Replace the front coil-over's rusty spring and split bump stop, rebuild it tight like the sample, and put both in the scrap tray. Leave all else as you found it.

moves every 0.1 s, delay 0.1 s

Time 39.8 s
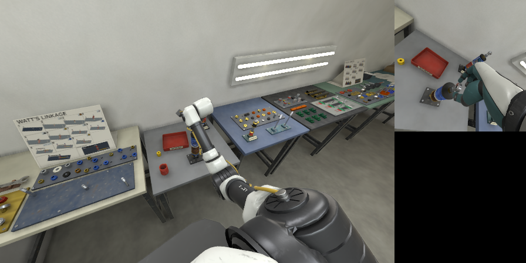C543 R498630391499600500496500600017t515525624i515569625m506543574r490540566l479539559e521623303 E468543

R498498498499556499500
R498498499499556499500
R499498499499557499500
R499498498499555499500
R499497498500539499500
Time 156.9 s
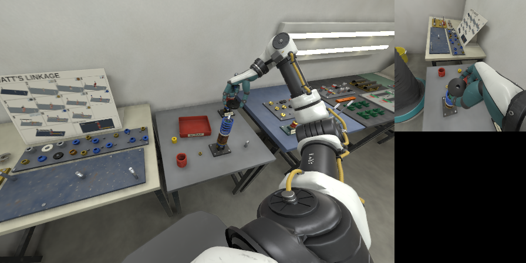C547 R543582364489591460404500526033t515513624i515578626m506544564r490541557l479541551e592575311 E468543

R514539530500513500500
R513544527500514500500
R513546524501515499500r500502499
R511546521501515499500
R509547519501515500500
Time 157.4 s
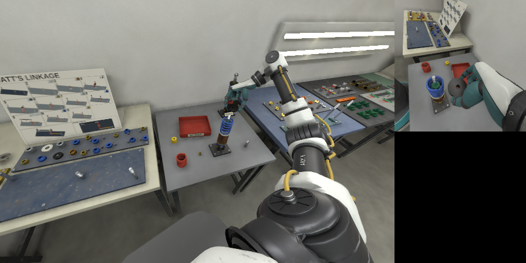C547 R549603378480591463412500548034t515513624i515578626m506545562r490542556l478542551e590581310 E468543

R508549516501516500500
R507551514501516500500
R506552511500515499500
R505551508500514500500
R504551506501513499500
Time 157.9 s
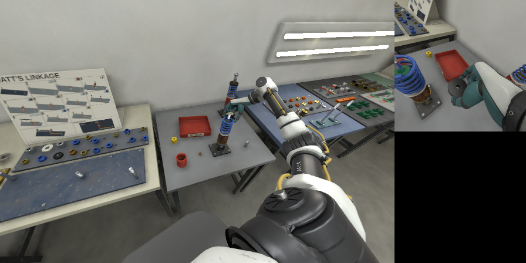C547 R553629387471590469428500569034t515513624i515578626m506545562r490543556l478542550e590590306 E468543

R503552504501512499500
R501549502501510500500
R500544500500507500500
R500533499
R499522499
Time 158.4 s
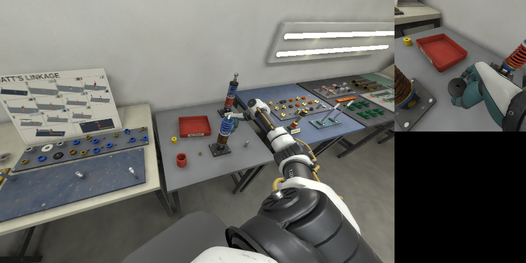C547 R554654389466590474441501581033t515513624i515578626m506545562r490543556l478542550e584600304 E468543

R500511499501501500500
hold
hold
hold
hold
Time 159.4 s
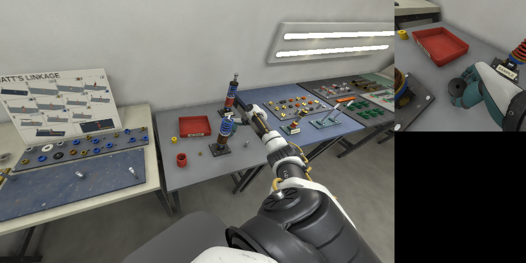C547 R554659389466591475440500580036t515511624i515580626m506545562r490543556l478542550e583601304 E468543

R501481499500499499500t500491500i500511500m500499505r500498504l501498502
R501467498500496499500t500494500i500508500m500499506r500499503l500498505
R499456495500492500500t500497500m500501507r500498507l500499504
R496448491500488501500m500500506r500500504l500499506
R493446485500485500500m500500505r500499503
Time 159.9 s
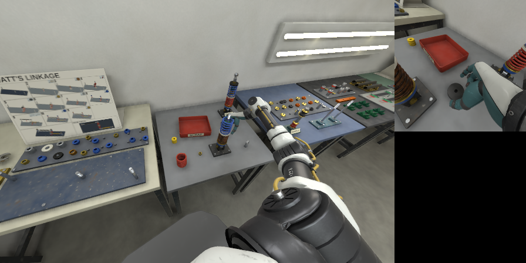C547 R554643388469591472433500574048t515504624i515589626m506545570r490541562l478540555e587595305 E468543

R491447481500483500500m500499504r500500502l501499504
R489450478500482500500r500500502
R488452476500482501500r500500502
R487453476500482501500r500500502
R487452476500481500500
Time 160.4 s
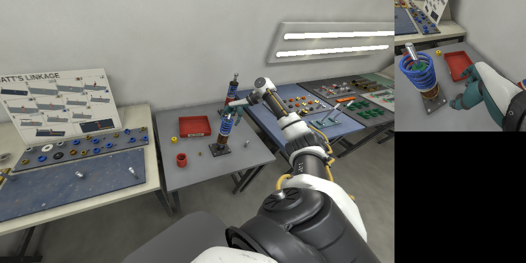C547 R549619378479591464414500551047t515504624i515589626m506544574r490541565l479539559e593584306 E468543

R487452476500482500500r500499501
R486452473499483500500r500499501
R486456471499485500500
R488479472499489500500
R490502474500492501500
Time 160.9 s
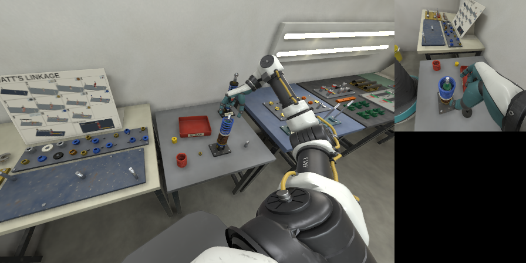C547 R543599365490591460403501525047t515504624i515589626m506544574r490540566l479539559e594578308 E468543

R494515481
R497513488
R499507494
hold
hold
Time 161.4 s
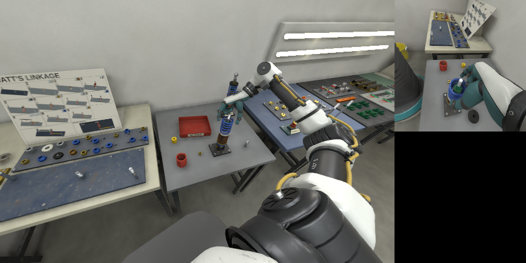C547 R541605360491591459402500522047t515504624i515589626m506544574r490540566l479539559e599574304 E468543

hold
Rt500504500i500497500
R500498499500499500500
Rt500504500i500497500
Rt500504500i500497500
Ri500496500
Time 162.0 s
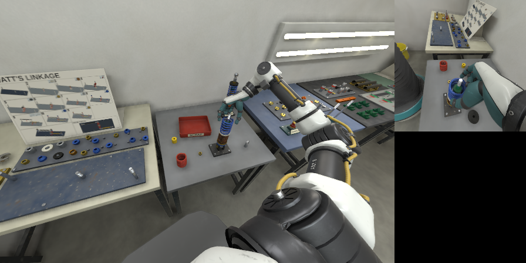C547 R541605360491591459402500521041t515509625i515586626m506544574r490540566l479539559e599575304 E468543

Rt500503500
Rt500503500i500496500
Rt500503500i500496500
R499499499t500503500i500496500
Rt500503500i500495500
Rt500504500i500495500
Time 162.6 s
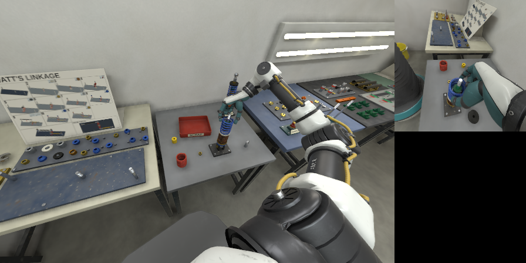C547 R541605360491591459402500521033t515513625i515579626m506544574r490540566l479539559e599575304 E468543

Rt500501500i500499500
Rt501506499i501494499m500500499r500500499
Rt501511498i501488498m500500497r500500497l500500498
Rt501514498i502485497l501500497
R500493498m500500497r500500497
R500485498t501516498i502485498m500500497r500500497l501501497
R500474498i501486498m500500497r500500497
R499464498m500500497r500500497l500500498
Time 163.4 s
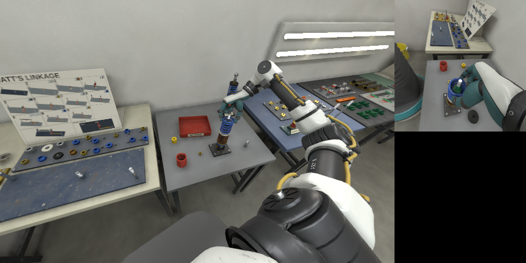C547 R541602360491591459402500521031t515514624i516577625m506544569r490540562l479539556e599574305 E468543

R499458499i501485498m500500497r500500497l500500498
R499456499
R500457499m500500497r500501497l500501498
R500457498
R495460502500503500500
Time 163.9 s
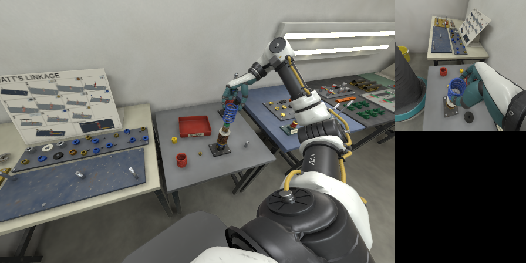C547 R541582360491591459402500521031t515515624i515577626m506544565r490540558l479540553e593573310 E468543

R487466508500508500500m500501498r499501499l500501499
R480480514500513500500
R475500517499516500500
R474514518500518500500r500502499l500501499
R476518517500519500500
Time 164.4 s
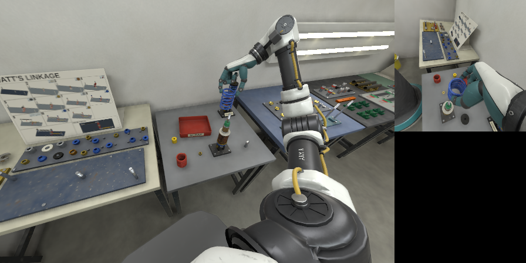C547 R533573366483590461408500539031t515515624i515577626m506545563r490541557l478541551e584577316 E468543

R477517516501520500500
R478516515500520500500
R478516514500519500500
R479516515501519500500
R480517515501519500500
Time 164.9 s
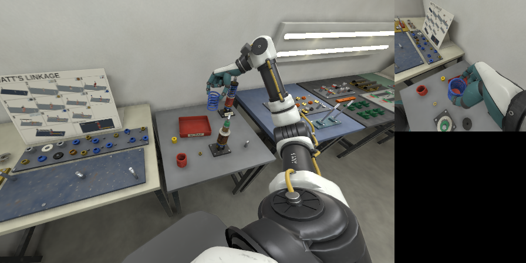C547 R521582375472590468426500567031t515515624i515577626m506545563r490543556l478542551e581585315 E468543

R482518516501520500500
R484521518500520500500
R486523520500519500500
R492527523500519500500
R500531526501519499500
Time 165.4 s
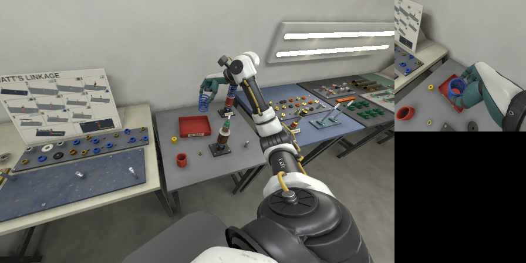C547 R513594385462590479452500588031t515515624i515577626m506545563r490543556l478542551e572597314 E468543

R511535528501515499500
R522537529500509500500
R532536527500504500500
R539532524
R543530523
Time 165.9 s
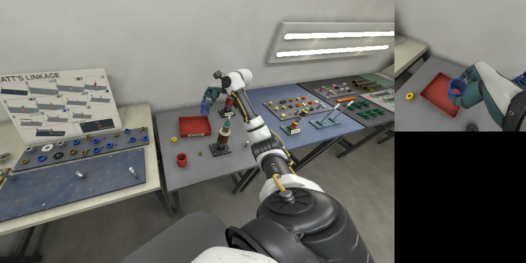C547 R522612400460590486469501595031t515515624i515577626m506545563r490543556l478542551e572600312 E468543

R544529521
R542531520
R538535518
R528539513
R517542507
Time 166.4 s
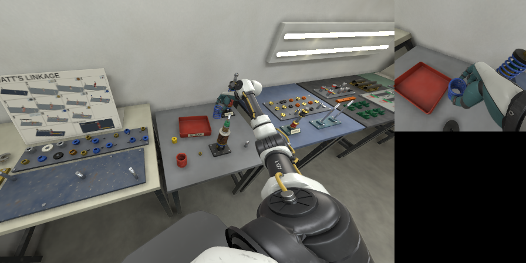C547 R543630411459590486469501595031t515515624i515577626m506545563r490543556l478542551e570596315 E468543

R508537502
R503525500
R500512498
R500503498
hold
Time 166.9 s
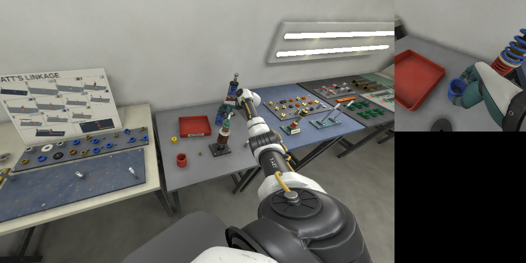C547 R547644413460591487469500595031t515515624i515577626m506545563r490543556l478542551e566597316 E468543

hold
R499498498
hold
Rt501511499i501491499
Rt500499502i500505502m500499503r500499501l500500501
Rt500487502i500516501m500499506r500498503l500500502
Rt500476499i500527498m500497508r500499505l501499503
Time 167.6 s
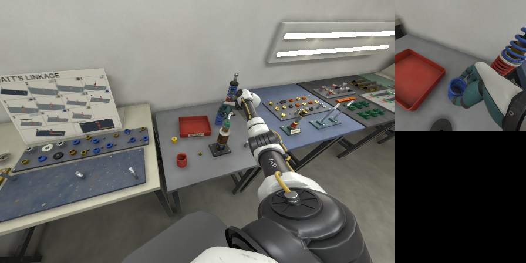C547 R547644413460591487469500595036t515512626i515583627m506544565r490542557l478542551e566597317 E468543

Rt500480498m500499508r500498508l501498507
Rt500484497m500500506r500499506l500498504
Ri500504499r500499505l500499502
Rl500500502
hold
R500496498t500505501i500495501l501499503
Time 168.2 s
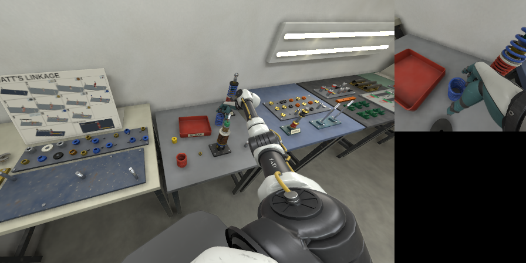C547 R547644413460591487469500595071t515488623i515605624m506543574r490540566l478540557e566597316 E468543

R500490498t500511501i500488501
R501481497500499500500t500514501i500488501
R502468494500495500500t500513497i500492499
R502459490500490500500t500511492i500491490
R500457482501486500500t500513483i500489484
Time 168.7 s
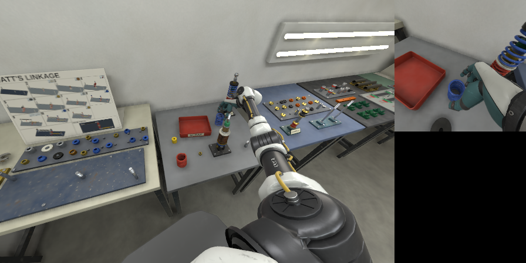C547 R547636412461591485465500594048t515504623i515590625m506543574r490540566l479539560e569594317 E468543

R498461474500483500500t501510485i501489483
R497469468500482500500t501510489i501491490
R496475467500481500500t499502499i500499500l500500499
R496479467500481501500t500502499i500497499l500501500
R495480468499481501500t500502499
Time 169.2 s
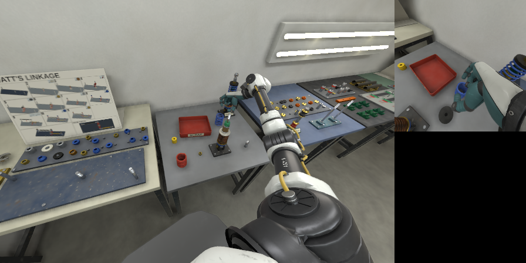C547 R546621399467591475439500580027t516517608i516577610m506543574r490540566l479539559e580590313 E468543

R495480468499481500500t500506497i501493496m500500498r500500498l500501499
R495480469500481500500t500502499i500499499m500501500r500500501l500499500
R496480469500482500500t500502500i500498500r500500499l500499500
R496480468499482501500t500499501i499502501m500500501r500500501
R495479466499482501500i500501501
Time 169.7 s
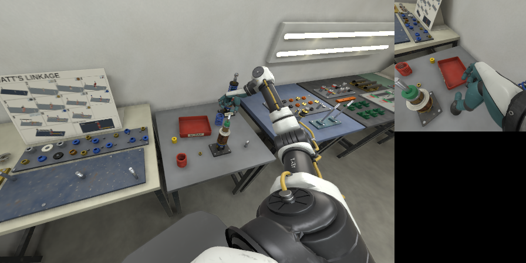C547 R545611384477591466417500556022t516521606i517573607m506544574r490540566l479539559e587586311 E468543

R495479464499481500500
R494481461500481500500
R494486458500482500500
R494500462500486500500
R495513470499491501500
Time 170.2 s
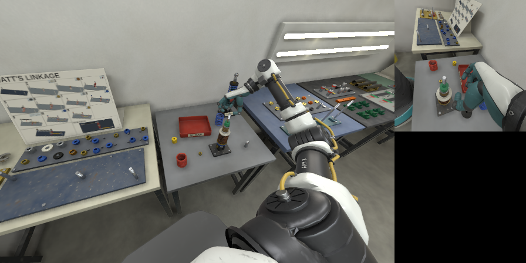C547 R542604365489591460404501528023t516520607i517574608m506543574r490540566l479539559e597578305 E468543

R496518481499496501500
R497515489
R498507495
R499502497500500500500
hold
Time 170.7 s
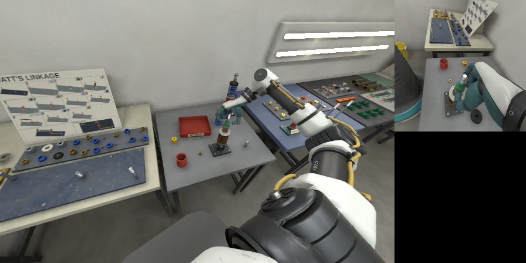C547 R541611358491591459403500522023t516520607i517574608m506543574r490540566l479539559e601574302 E468543

hold
hold
R499498499500499500500t501505500i500495500
hold
Ri501495500
R500498499i501495500
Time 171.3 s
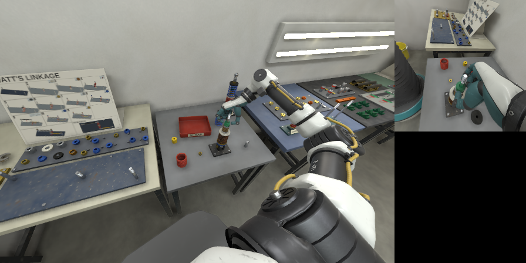C547 R541611358491590458402500521017t517525607i517569608m506543574r490540566l479539559e600575303 E468543

Rt500502500i500495500
Rt499497500i500495500
Rt500496500i501495500
Ri501495500
Rt500502499i500499499
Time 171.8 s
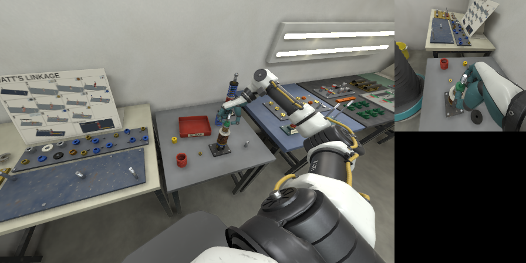C547 R541611358491590458402500521016t517522607i518563608m506543574r490540566l479539559e600575303 E468543

Rt500506499i500497498m500500498r500500498l500501498
Rt501508498i501495497m500500497r500500497l501500497
Rm500500497l501501497
Rt501506498i501493497m500500497r500500497l501501497
Rm500500497r500500497
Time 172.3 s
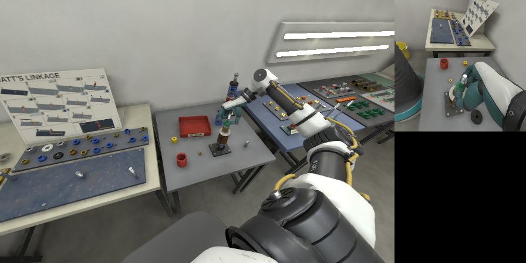C547 R541611358491590458402500521010t518528606i518563608m506543571r490540563l479540556e600575303 E468543

Rm500500497l500500498
R500494498m500500497r500500497l500500498
R500486498t499504498m500500497l500500498
R499475498m500500497r500501497l500501498
R499466498
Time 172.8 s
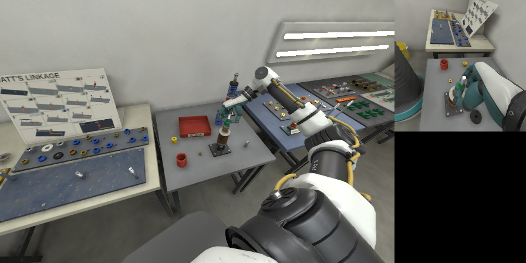C547 R541606358491591458402500521010t518529607i518563608m506543566r490540559l479540553e600573303 E468543

R499460499m500501498l500501498
R499456499500501500500m500501498r499501499
R489461498500503500500
R473474496500507500500
R459493495500511500500m500501499r500501499l500501500
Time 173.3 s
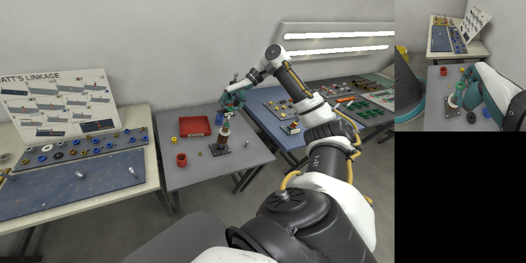C547 R536589358489591459403500526010t518529607i518563608m506544563r490541557l478541551e597572306 E468543

R453511495500514500500
R452524494500515500500
R453529495500517500500
R456533495501518501500
R459537495501519501500
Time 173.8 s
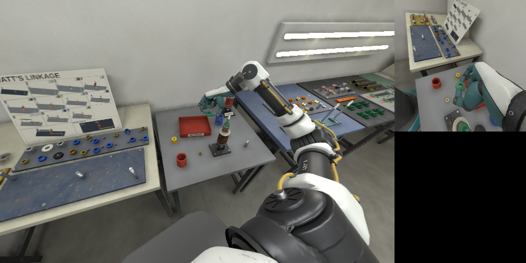C547 R513600356479591463414501551011t518529607i518563608m506545562r490542556l478542551e593585306 E468543

R465541495501519500500
R470544496500519500500
R476547496500518500500
R480551496501518500500
R484553497501518500500
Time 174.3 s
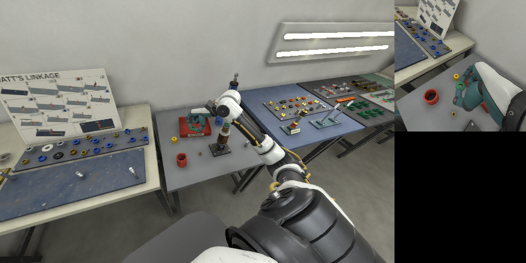C547 R499623355468590471434500575011t518529607i518563608m506545562r490542556l478542551e580612296 E468543

R487553497501518500500
R491554498501516499500
R494556498501514499500
R496554498500511499500
R498549498500508499500
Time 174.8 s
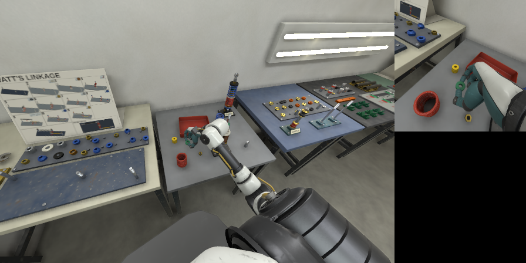C547 R494651355462590481456501590011t518529607i518563608m506545562r490542556l478542551e563631276 E468543

R499537499501505499500
R500526499
R499513499
R500504499
hold
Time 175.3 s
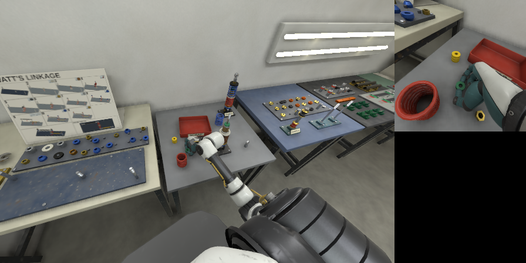C547 R494664355462591483459500591011t518529607i518563608m506545562r490542556l478542551e559634270 E468543

hold
Rt499502499i501496498
R499499500500499500500t501500500i500499500
Rt500498500i500502500
R499497500t500495502i500504500
